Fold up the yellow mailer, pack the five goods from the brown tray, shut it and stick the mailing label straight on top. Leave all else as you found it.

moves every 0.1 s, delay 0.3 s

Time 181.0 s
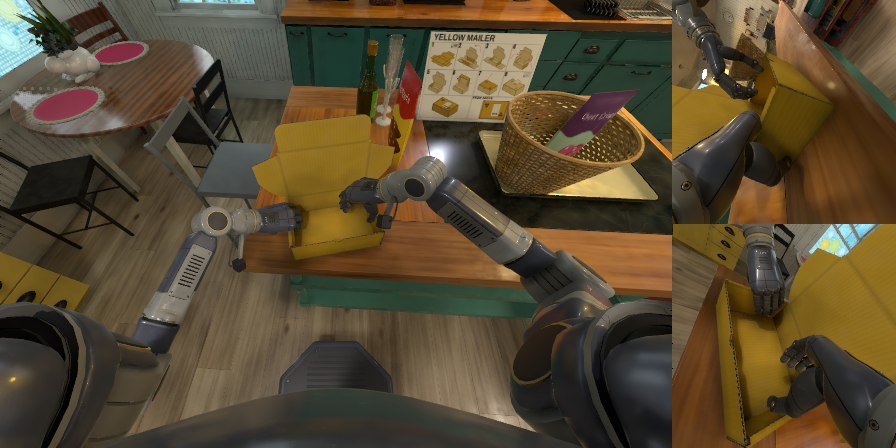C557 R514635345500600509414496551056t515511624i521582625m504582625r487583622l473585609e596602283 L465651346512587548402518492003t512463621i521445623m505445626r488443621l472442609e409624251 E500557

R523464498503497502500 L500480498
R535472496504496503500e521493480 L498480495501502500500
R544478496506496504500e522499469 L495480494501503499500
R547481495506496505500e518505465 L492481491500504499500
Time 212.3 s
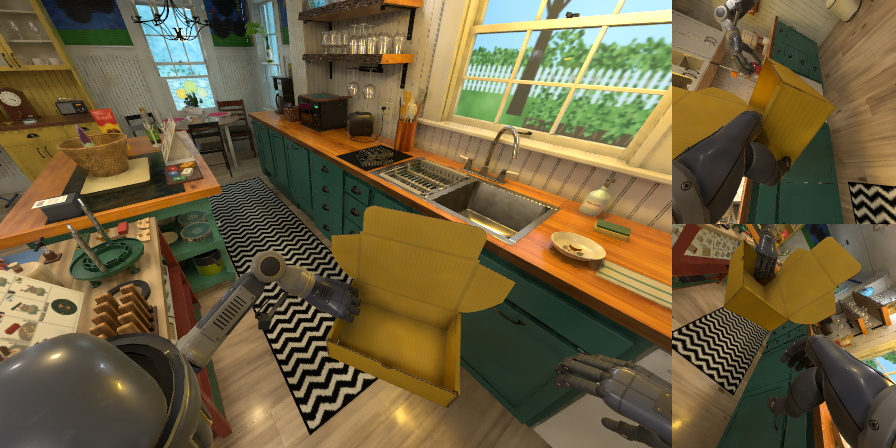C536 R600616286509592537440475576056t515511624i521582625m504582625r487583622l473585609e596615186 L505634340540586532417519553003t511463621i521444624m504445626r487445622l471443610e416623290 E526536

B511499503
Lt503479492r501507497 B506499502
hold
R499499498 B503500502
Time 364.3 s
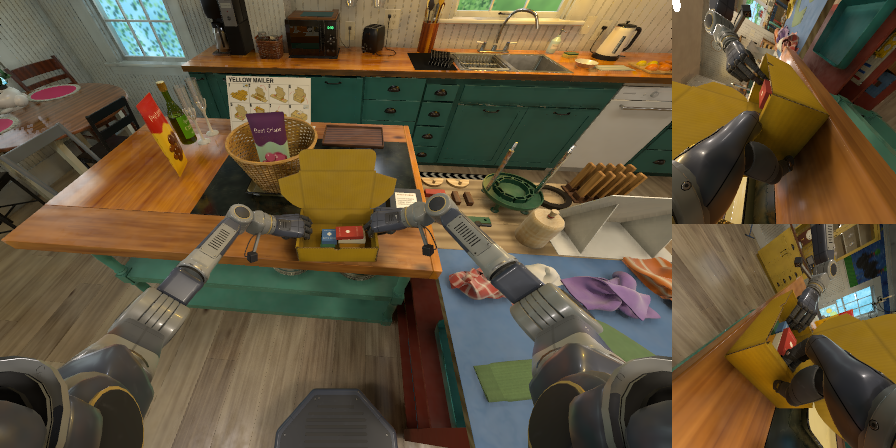C549 R531655373484590541401484496004t516536624i525554626m508554625r490543556l478542551e591606286 L469666379521588543402519507008t515464623i521441624m505441627r487439622l472417609e413612290 E500549

Rt502530486i493486494 Lt500510502i500493501m500491499r500492500l500498500
Rm498487492 Lt500506501l500501500
Lt500505501i500498500r500498500l500504500
Ri496483492m499487493 Lt500507501i500499500l500507500
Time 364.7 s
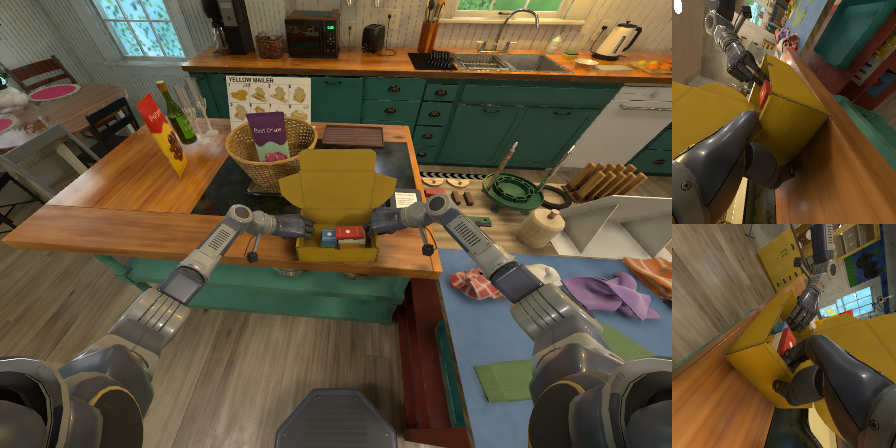C549 R531655373484590541401484496004t516535624i527554625m507554625r490543556l478542551e591606286 L469666379521587544402520507030t515475623i521430625m505430625r487430621l472409609e414612290 E500549

L498520496t501507502
L498517496t501508502m499500500l500506499
Ri493486494 L498513496503501501500t501508502l500504499
L498509496502501501500t501509501l500505500
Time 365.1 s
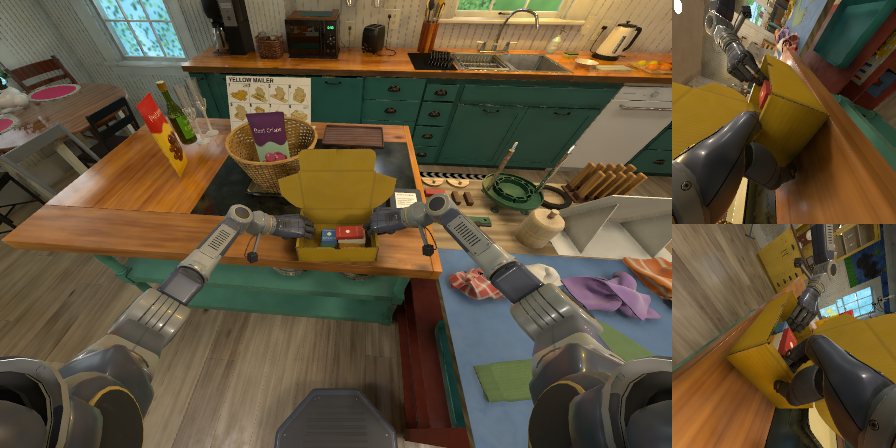C549 R531655373484590541401484495004t515536624i526554626m505555625r490543556l478542551e591606286 L469665379521587544402520507032t514475623i521428625m505427626r487427621l473417611e414612290 E500549

L499505497502501501500t502510501l500504500
Rt503529487i495482492 L499501497502501500500t503510501
L499498497501501500500
L499498498501500500500
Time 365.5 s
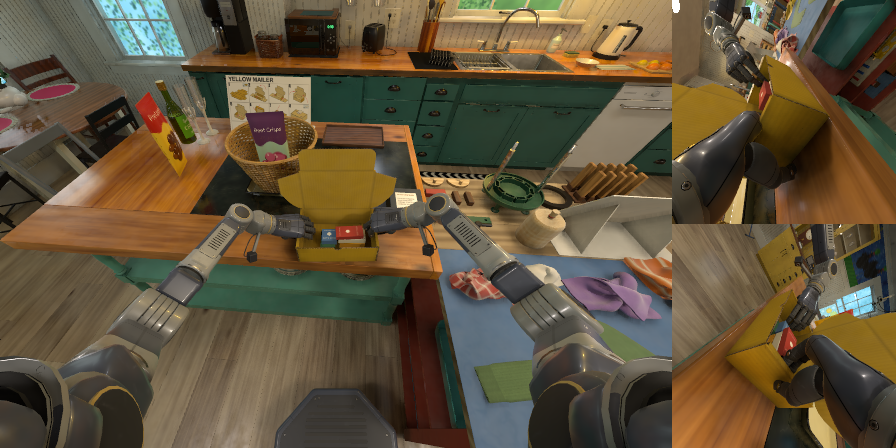C549 R531655373484590541401484496004t515536624i523554626m505555625r490543556l478542551e591606285 L469665378520588543402519508034t513477624i521428625m504427626r487427621l473423609e413612289 E500549

Ri492486494 Lt503503500
Lt502501500
Ri493485493m500488494 Lt502499500
Rt502523491i497487494m500491495 L500498499t501498500
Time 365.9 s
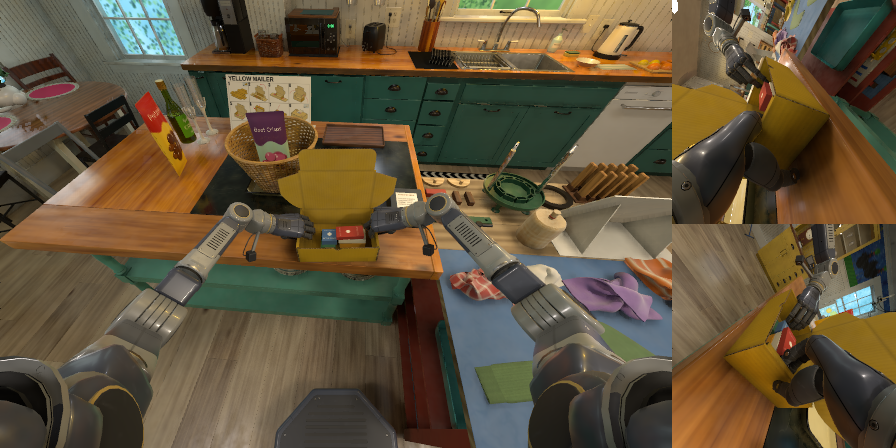C550 R531654372484590541401484496004t516535624i528553625m505554625r490543556l478542551e592606284 L469664377520588542402519508041t515484625i521428625m504427626r487427621l473425609e413612288 E500549

Rt501508497i500495498m500497498 L500492499t501497500e496495502
Rt500499500i500501500m499501500 L500484499t499496500
Rt500498500i500502500m499502500 L499479498t499496500
R500498499t500497500i500503500m499503500 L500477497
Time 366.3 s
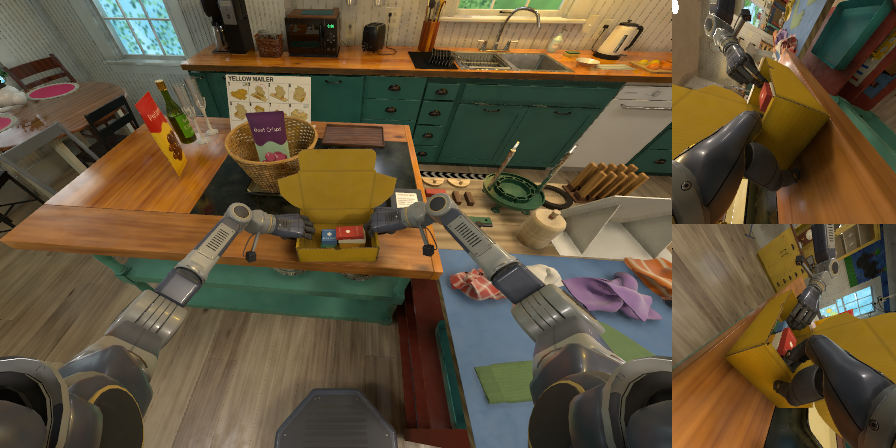C550 R531655372484590541401484496004t515535624i525554626m506555625r490543556l478542551e592606284 L469663377521588543402519508040t517483625i521428625m504427626r487427621l473425609e412611287 E500549

R500489499t500497500i500504500m500504500 L500472497501500500500
R500479498t500489500i500514500m500512500r500498504l501498504 L500468496502500500500
R500471498i499513500m501512500r500499503l500499503 L499466495502500500500e489492500
R500467499t500494500r500498507l501498506 L500468495502501500500e489490501
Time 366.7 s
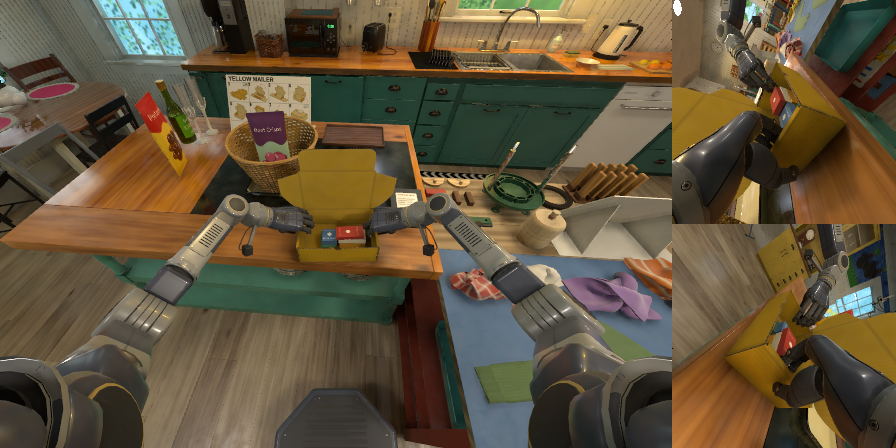C550 R531652372484590541401484495011t515531624i525557626m505558625r490543556l478542551e592605284 L469653376520588544402519509037t516479625i521428625m504427626r487427621l473425609e409609287 E500549

R500478499r500499504l500499503 L500480496
Rr500500504l500500503
Rr500500502l500500502
Rr500500502
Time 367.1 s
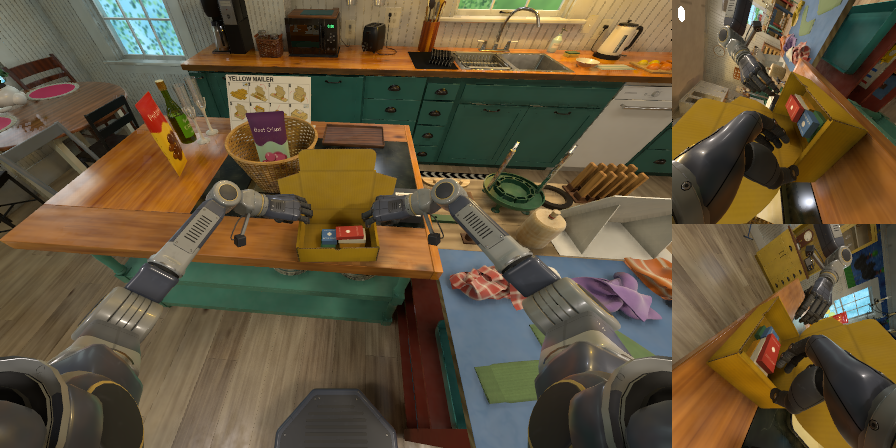C550 R531641372484590541401484495032t515523624i524570626m506570625r490541562l478540556e595601286 L469640375521586546402518510036t516479625i521428625m504427626r487427621l473425609e404606287 E500549

Rr500500502
Rr500500502l501500501
R502500500496500499500r500499501
R505501503490500496500r500499501
R507502506486500495500l500499501
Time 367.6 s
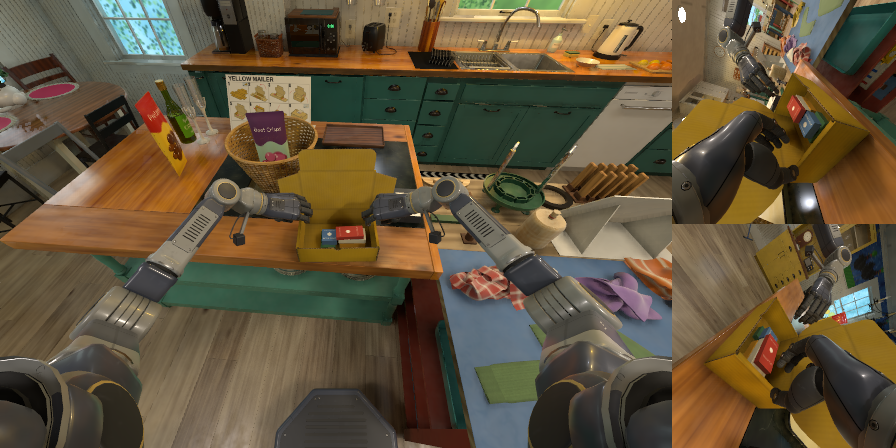C550 R531641372484590541401484495032t515523624i524570626m506570625r490541565l478540558e595601285 L469640375521587546402518510036t516479625i521428625m504427626r487427621l473425609e404606287 E500549

R508503506485500495500
R507503505486500494500
R507503504487500495500
R505505503491501497500
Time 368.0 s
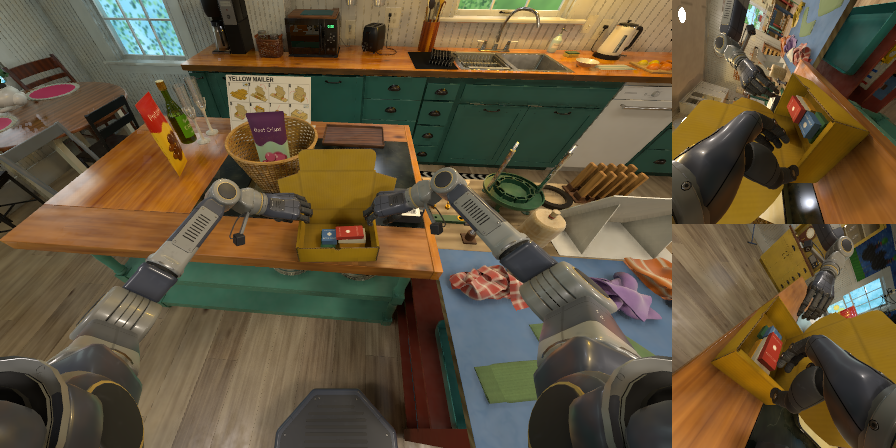C550 R533642374488596525401489498032t515523624i524570626m506570625r490540566l479539559e591594294 L469640375521586546402518510036t516479625i521428625m504427626r487427621l473425609e404606287 E500549

R502508500496500498500e490494509
R501509499
R501507499
R500506498
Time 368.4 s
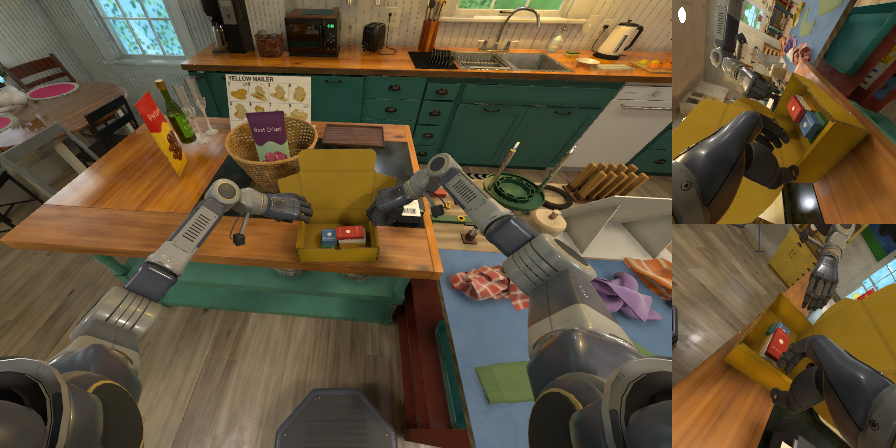C550 R536644375494599510400494500032t515523624i524570626m506570625r490540566l479539560e586590300 L469640375521586546402518510036t516479625i521428625m504427626r487427621l473425609e404606287 E500549

R500509498
R501511499i500501500
R502514499
R502515499
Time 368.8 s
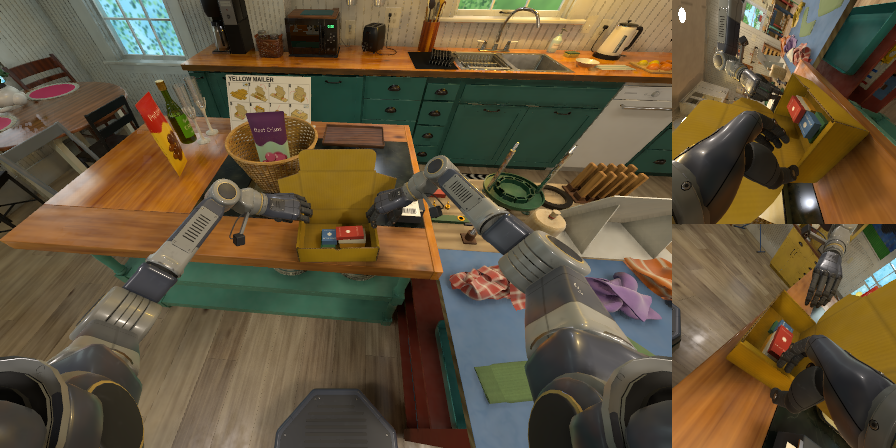C550 R536646375494599509400494499032t515523624i524570625m506570625r490540566l479539560e585589301 L469640375521586546402518510036t516479625i521428625m504427626r487427621l473425609e404606287 E500549

Rm500502501
Ri500503501m501503501
hold
Ri501503502m501503502
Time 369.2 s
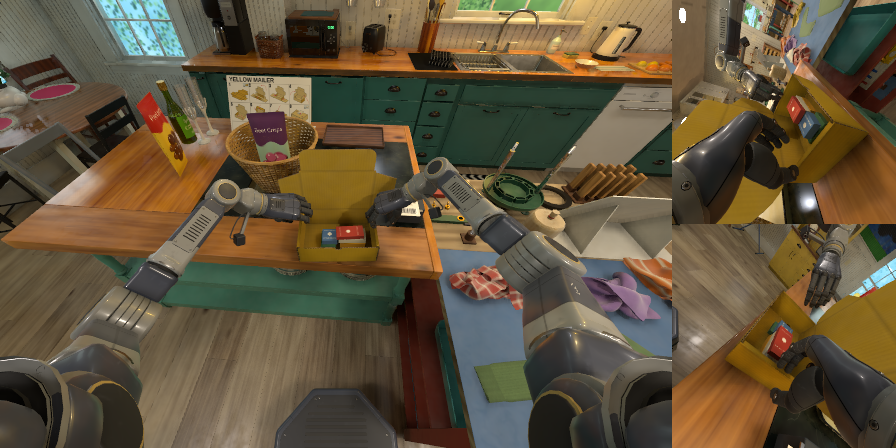C549 R536647376492599509400492499031t515523624i523569624m506569624r490540566l479539560e584590303 L469640376521586546402519510036t516479625i521428625m504427626r487427621l473425609e405606288 E500549

hold
Ri501503502m500503503
hold
Ri500504501m500504503
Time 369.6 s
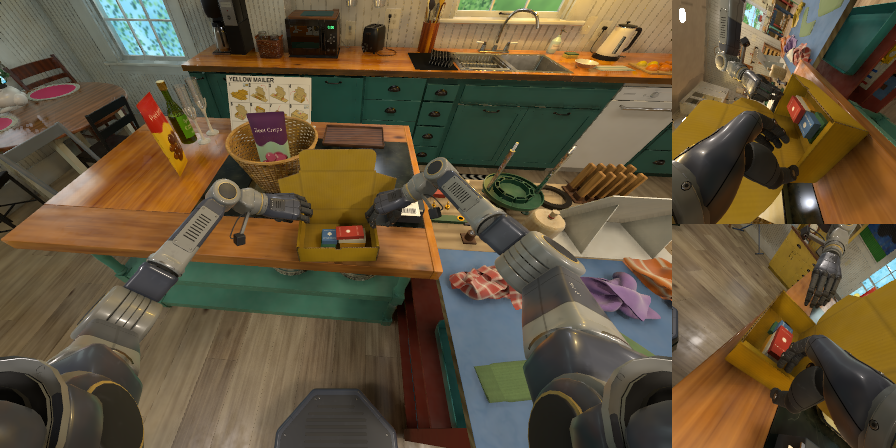C549 R536647376492599509400492499031t515523624i524569625m507569624r490540566l479539560e584590302 L469640376521586546402519510036t516479625i521428625m504427626r487427621l473425609e405606288 E500549

hold
R502512498
R502507498
R502500498i500504501m500504503
R500492496503500499500
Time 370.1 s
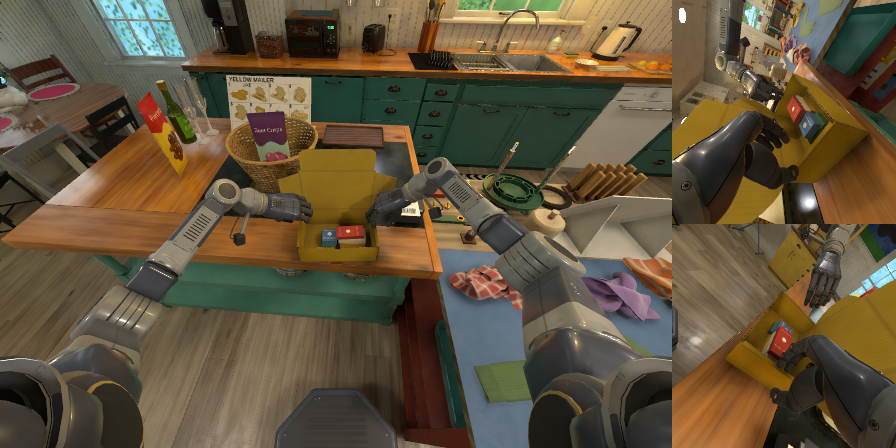C549 R536647376492599509400492499032t515523624i524570625m506570625r490540566l479539560e584590302 L469640376521586546402519510036t516479625i521428625m504427626r487427621l473425609e405606288 E500549

R498483494507500500500i500501500
R497472490512500502500i500498499m500499499e524501482
R496470488515499504500i500497499m500497498e525503479
R497482492510499503500
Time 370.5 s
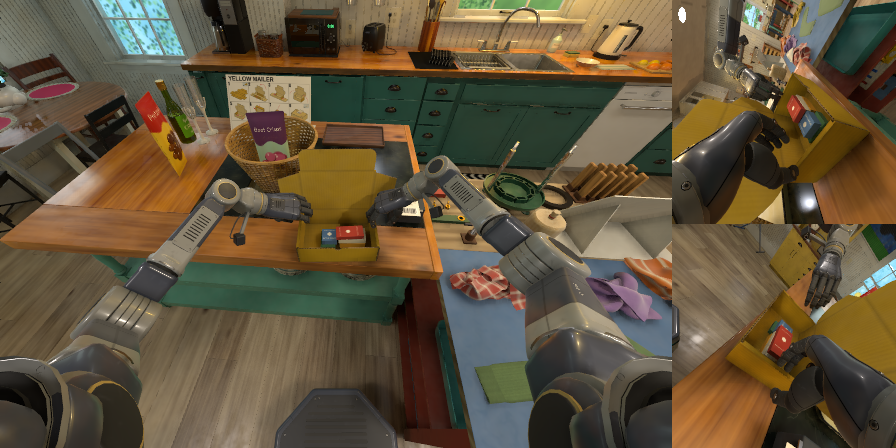C550 R536645374493599512400493499035t515523624i524573626m506573628r490540566l479539560e589591298 L469640375521587545402519510036t516479625i521428625m504427626r487427621l473425609e404606286 E500549

R499495497
hold
hold
hold
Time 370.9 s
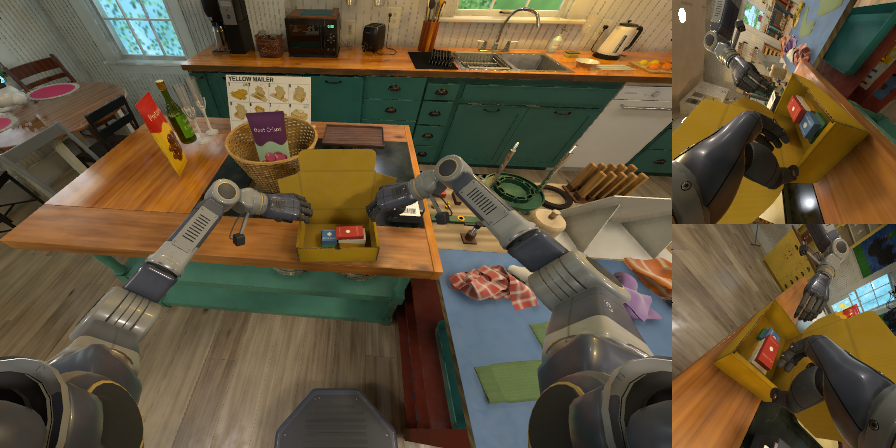C549 R534635373490596528401490497033t515523624i524571625m506571626r490540566l479539560e595592293 L469640375521586546402518510036t516479625i521428625m504427626r487427621l473425609e404606287 E500549

R500497498500501501500t500499500i500501500m500501500 L499498498500499499500
R498486497500506505500t500491500i500509500m500509500 L496496498497493496500t499508500i500492500m500492500r500492500l500492500
R496475496500512509500t500490500i500510500m500510500 L493494499494488493500
R495471495500514511500 L492494498493486491500
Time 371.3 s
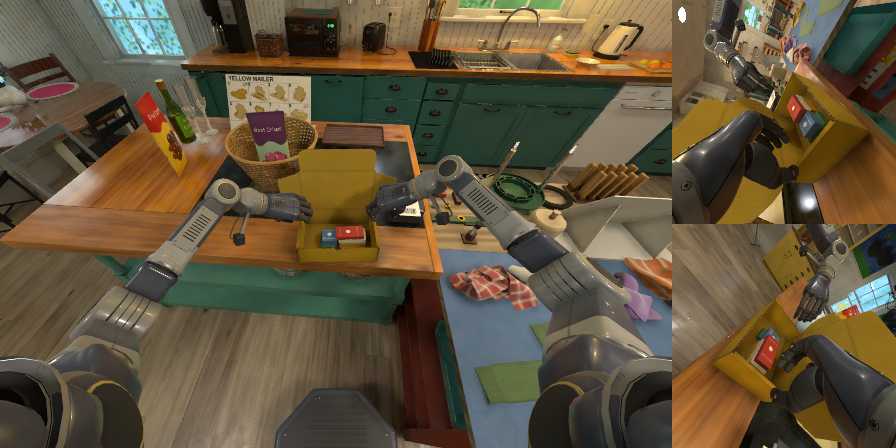C550 R534635372490596527401490497032t515523624i524570625m506571626r490540566l479539560e596592292 L469640375521586546402519510036t516479625i521428625m504427626r487427621l473425609e404606286 E500549

R495471494501514511500 L492494498492485491500
R495470495501514511500e510504486 L492493498492486491500
R495470495500513511500e509502488 L492494499493486491500
R495471495500513511500e507503488 L491494499493486491500
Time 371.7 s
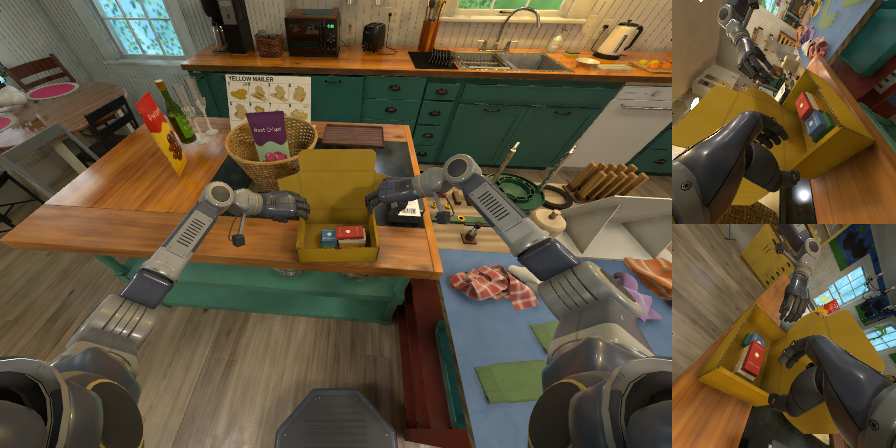C550 R533626371483594530403479511050t515514624i524580625m506580626r490540566l479539560e599594287 L467638375522588542404528493051t515486625i521421625m504420626r487420621l473417610e403609283 E500549

R495471495501514512500e506503488 L491493499492486491500
R495472496500514512500 L491494498492485491500
R494473497499513511500 L492494498493485491500
R493474499499513510500 L492494498493486491500
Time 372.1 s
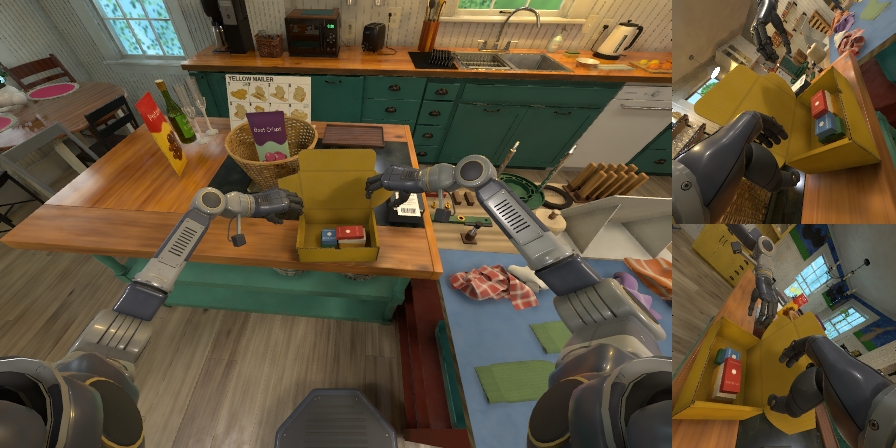C550 R530613370474590535412463531052t515513624i524580625m506581626r490540566l479539560e603595281 L463636375526589537413538469052t515487625i521420625m504419626r487419621l473417610e402611278 E500549

R493476502497513510500 L491494498492486492500e496502492
R493478506496512511500 L491494499492486492500e495501493
R492479509495512511500 L491494499493486491500e498503492
R491481511493512511500 L492493498493486491500
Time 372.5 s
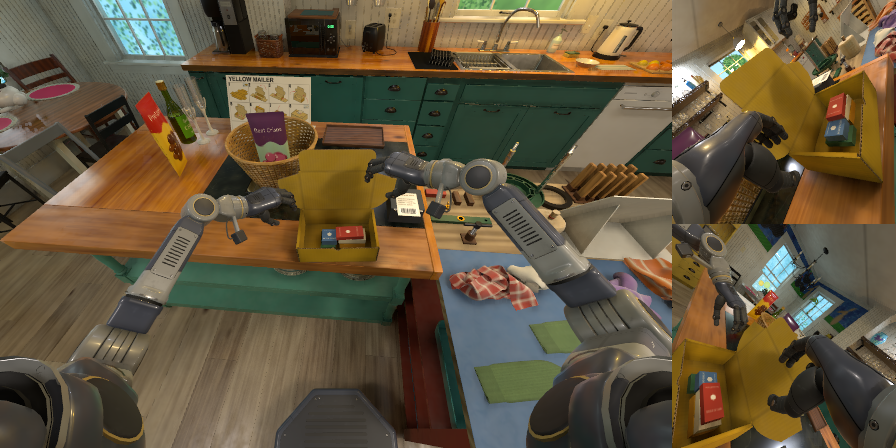C550 R527601370467585541428449548052t515513624i524580625m506581626r490540566l479539560e605596278 L459633374531590532429544445052t515487625i521420625m504419626r487419621l473417610e402614273 E500549

R491482512492512511500e494490515 L492494498492485491500
R492483514492512511500e492491516 L491494498492485491500
R491484515492512511500e489494517 L491494498493486491500
R491484515492512511500e487495518 L491494498493486491500
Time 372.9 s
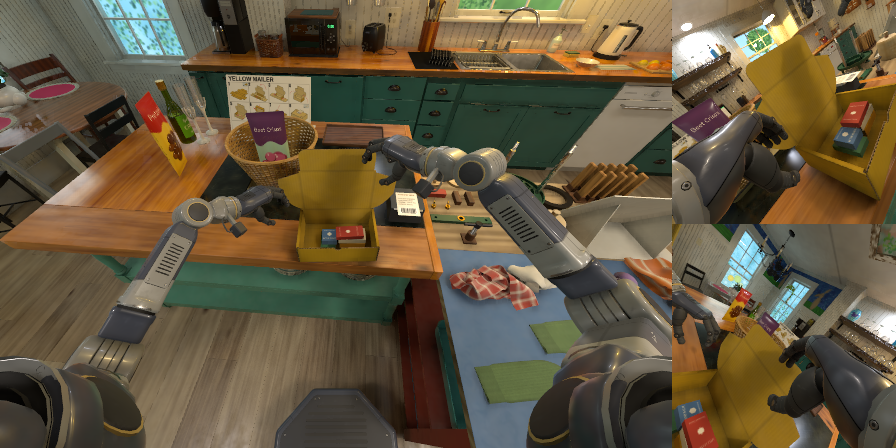C550 R524591374461583540448444564052t515513624i524580625m506581626r490540566l479539560e605593282 L456630374536589529449545427052t515487625i521420625m504419626r487419621l473417610e400615269 E500549

R491483514492511511500e487495517 L491494498492486491500
R491484514492511510500 L492494498492486491500
R492486517493511509500 L492494498492485492500
R494494526495508507500 L492493498492485492500
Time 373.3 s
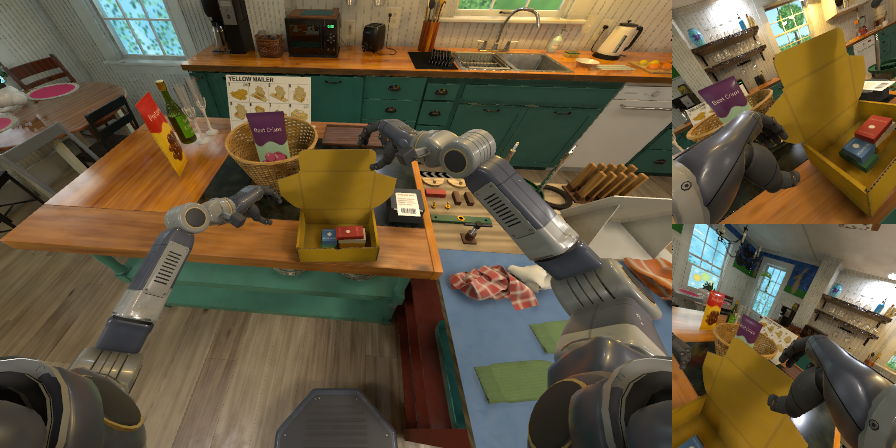C550 R520584381454580538471446579052t515513624i524580625m506581626r490540566l479539560e601589289 L452628374542586527473540412052t515487625i521420625m504419626r487419621l473417610e401617266 E500549

R497502532497504504500 L491493498492486491500
R499504522 L492495498493486491500
L492494498493486491500
L492493497492486491500
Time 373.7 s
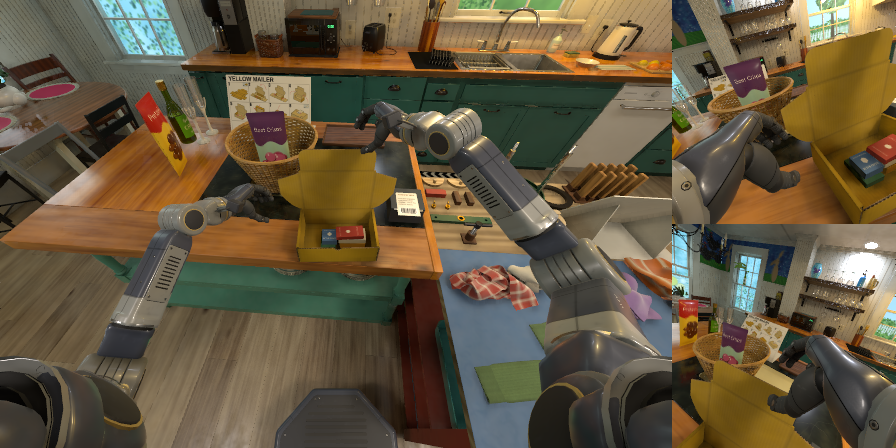C550 R516579392448578536491453588052t515513624i524580625m506581626r490540566l479539560e592586299 L448625373549583527502529404052t515487625i521420625m504419626r487419621l473417610e403619264 E500549

L492493496492486491500
L492494497492485491500
L493495498493486492500
L496497499496492495500
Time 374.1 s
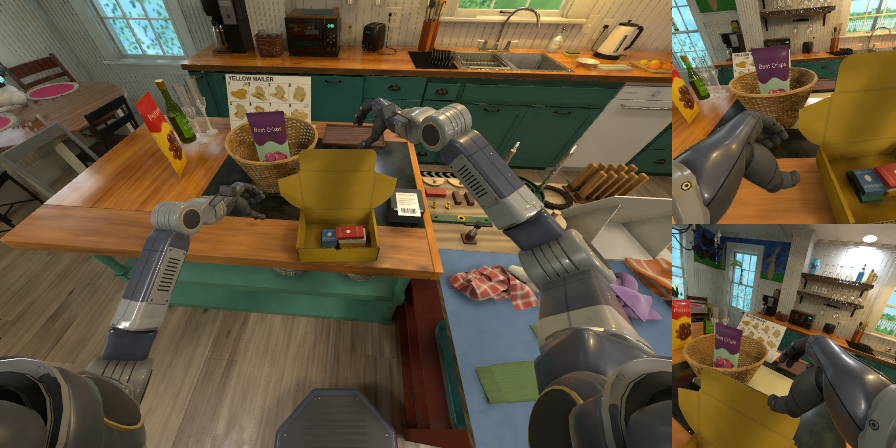C550 R516580396448577536492453588052t515513624i524580625m506581626r490540566l479539560e591586299 L444622373553580528524517404052t515487625i521420625m504419626r487419621l473417610e405621264 E500549

hold
hold
hold
Li500498501
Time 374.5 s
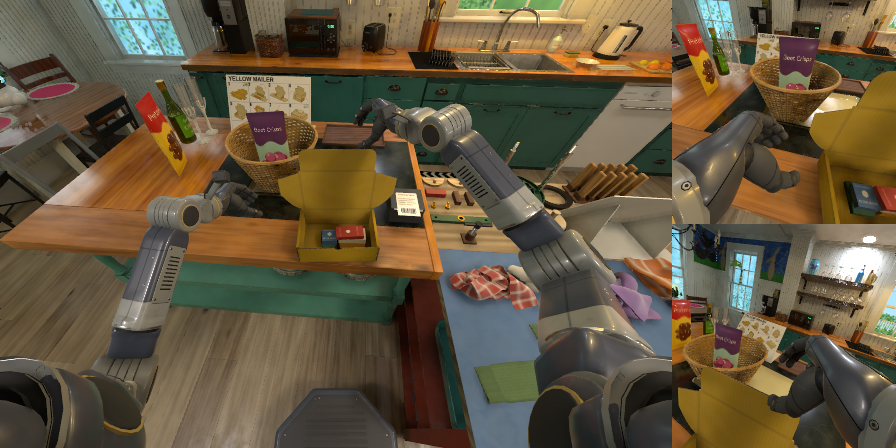C550 R516580396448577537492453588052t515513624i524580625m506581626r490540566l479539560e591586299 L442620372557576530543504410052t515487625i521420625m504419626r487419621l473417610e407621265 E500549

Lt500506500i501492501m501496500r500506499l500502500
Lt500515500i502483501m501488501r501526487l502517498
R500499499 Lt500522499i502482500m502480501r502538468l506538484
L500499499t501520498i502483498m502479500r502532452l506541462
Lm502486499r501516462l504526457
Lr501504480l500506469
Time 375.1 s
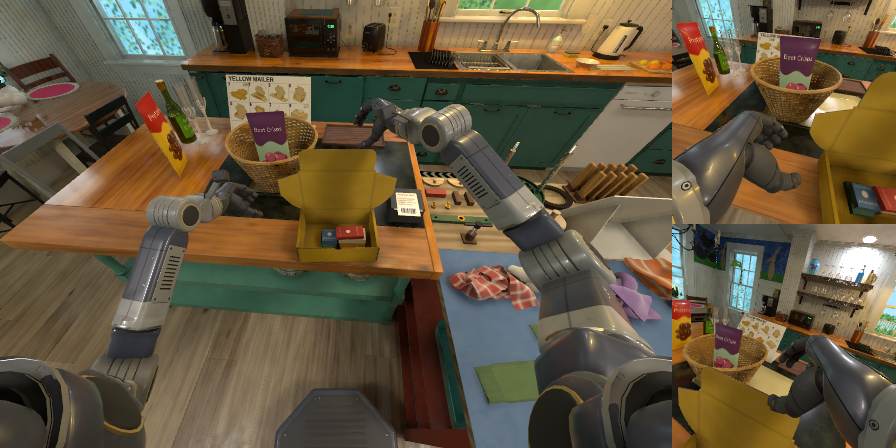C550 R516580396448577537492453588052t515513624i524580625m506581626r490540566l479539560e591586299 L441620372557576530542504409064t515492625i522411627m504415626r488428619l473422610e407621265 E500549

Li500498499m500498499r501500495l500499485
Lr501500498
R500504499499500500500 L501501505501501498500t500492501i500508500m500508499r500499496l501500497
R500511500498500500500e500501500 L503505515503503493500t500489501i500510500m500512500e498497506
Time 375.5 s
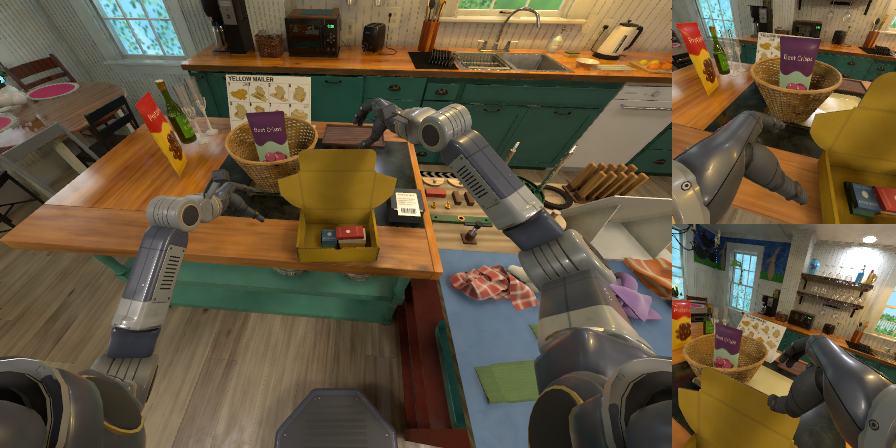C550 R516580396448577537492453588052t515513624i524580625m506581626r490540566l479539560e591586299 L441620372557576530542504409096t515512623i524396625m507394626r490461571l478461564e407621265 E500549

R500517500497500500500e499503499 L504507523505504490500t499487501i500510500m500512500e499496508
R500518501497500500500e498504499 L504508525506504489500t499488500i500510499m500513500r500500499e501496510
R500513500498500500500 L504508525506504488500t500488500i500511500m500512500
R500505498 L504508525506504488500t500488500i500511500m500512500
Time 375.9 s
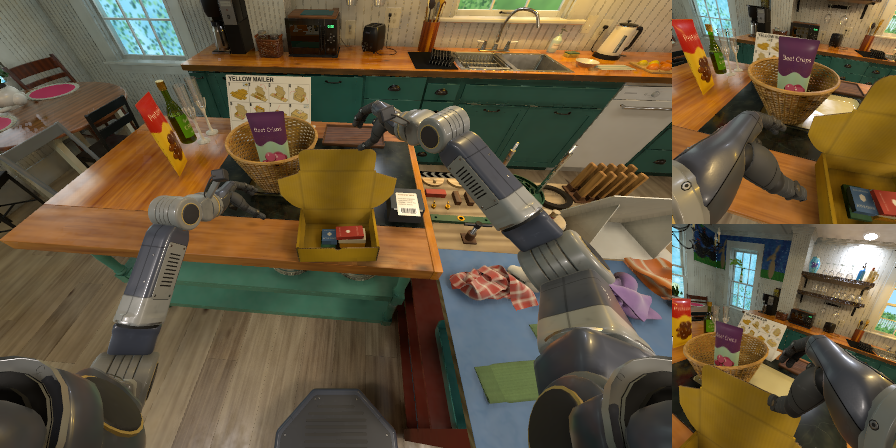C550 R516583396448578535492455589052t515513624i524580625m506581626r490540566l479539560e591587299 L442622377563571530540504408084t515503624i523406626m506403625r490460567l479461560e406620268 E500549

L504507525506504489500t501490500i500503500m500504500r500500499l500500499
L504507525506504489500t500498500i500502500m500502500l500500499
R501499499 L503505519504503491500t500495500i500504500m500503500
L501502508502501496500t501485498i500510499m500509498r500500497l500500498
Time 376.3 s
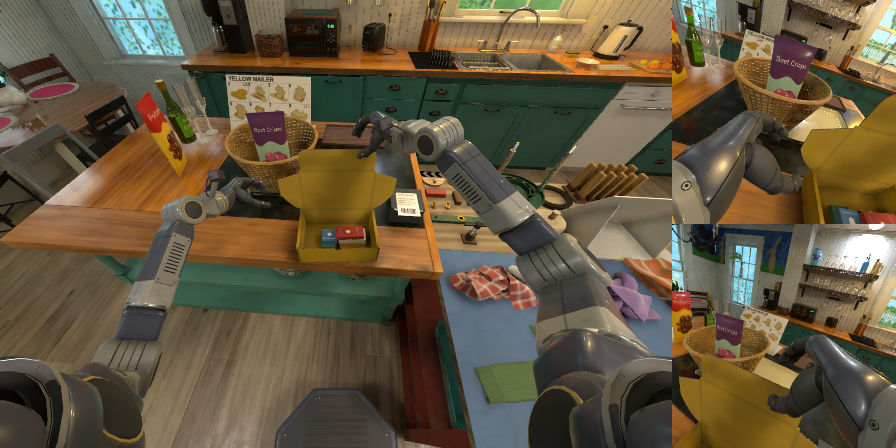C550 R516588396448579533492457590052t515513624i524580625m506581626r490540566l479539560e591588298 L445625389577556531534505406056t515489624i523418625m506418625r490460567l479461560e408618273 E500549

Lt500496500i500502500m500502500r500499500l500500501
L501499498t500504500i500497500m500498500r500500501
R500499498 Lm500496501
hold
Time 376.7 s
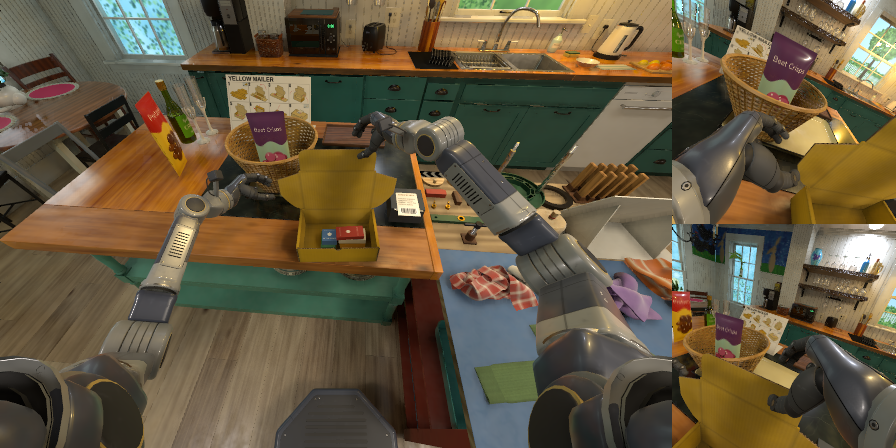C550 R516588396448579533492457590052t515513624i524580625m506581626r490540566l479539560e591588298 L446627396583547530531506405040t516479624i523424625m506423624r490460565l479461558e410617277 E500549

hold
R500500500
R500500499
hold
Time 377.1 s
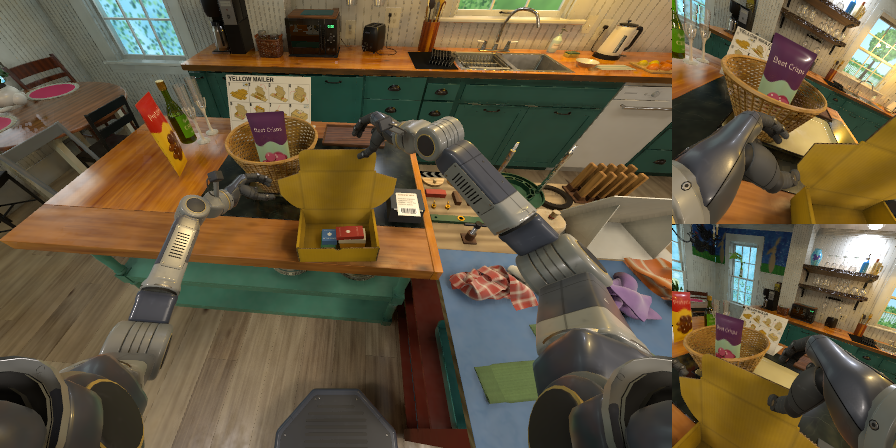C550 R516588397448579533492457590052t515513624i524580625m506581626r490540566l479539560e591588298 L446627396583547530531506405051t515486624i523420625m506420625r490460566l479461560e410617278 E500549

hold
hold
R500508499
R501517498
R501521498
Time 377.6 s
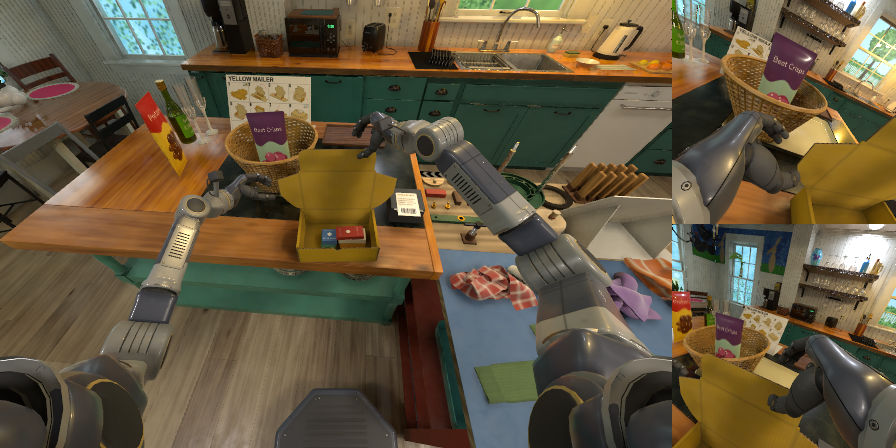C550 R516589397448579533492457590052t515513624i524580625m506581626r490540566l479539560e591588298 L446627396583547530531506405052t515486624i523419625m506420625r490460566l479461560e410617277 E500549

R501519498
R501511498
hold
R498505499499500500500
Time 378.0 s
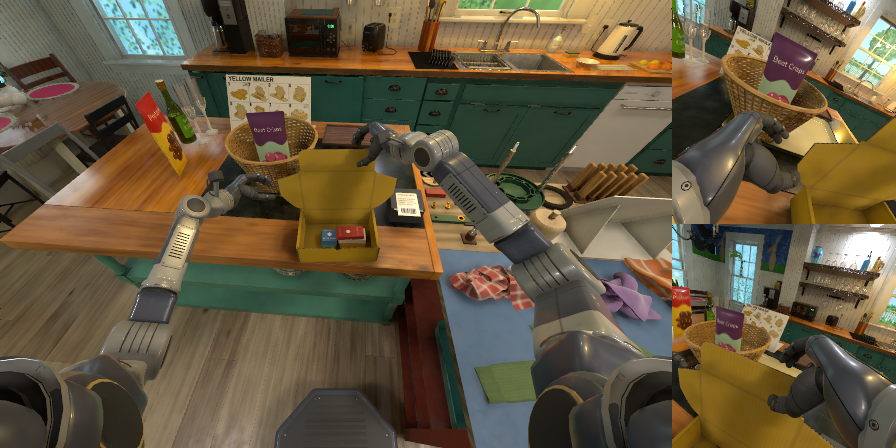C550 R516596397448579533492457590052t515513624i524580625m506581626r490540565l479539560e590593296 L446627396583547530531506405052t515486624i523419625m506420625r490460566l479461560e410617277 E500549

R498504500r500499502
R498504500
hold
Rt500505500i500496500m500495500
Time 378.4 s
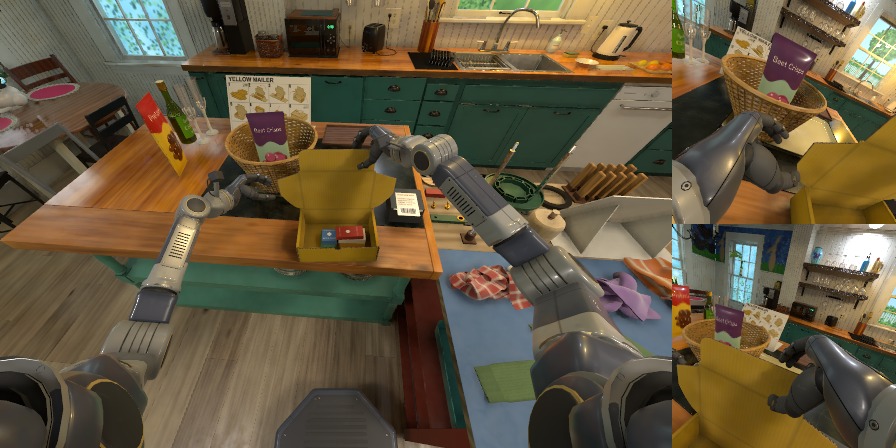C549 R516597397449579533492457590052t515513624i524580625m506581626r490541565l479539560e590593296 L446627396583547530531506405052t515486624i523419625m506420625r490460566l479461560e410617278 E500549

Ri500495500m500494500r500500501
Rt500505500i500495500
Rt500504500i500495500m500494500
Rt500504500i500495500m500494500
Rt500504500i500495500m500494500
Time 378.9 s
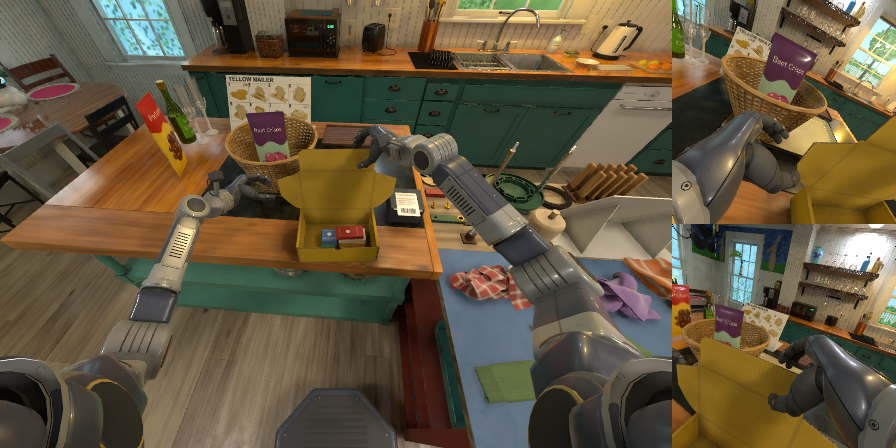C549 R516597397449579533492457590044t515517624i524577625m506576626r490540565l479539560e590593297 L446627396583547530531506405052t515486624i523419625m506420625r490460566l479461560e410617278 E500549

Rt500504500i500495500m500494500
Rt500504500i500495500m500494500
Rt500504500i500495500m500494500
Rt500504500i500495500m500494500
